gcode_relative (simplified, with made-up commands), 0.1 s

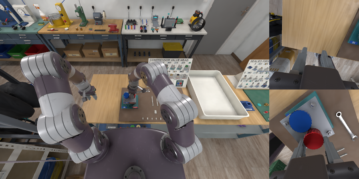R 455 10 150, -1 1 -100, 93 -38 -1, 49. L 388 319 216, 2 0 -100, 4 -100 0, 37. Base. Head 0 55. Camera 15 1 861, 57 0 -82, 0 -100 0

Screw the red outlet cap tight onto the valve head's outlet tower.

T1 G91 G1 X-1.8 Y1.6 Z0.0 A-0.5 B0.0 C-10.4 S39.8
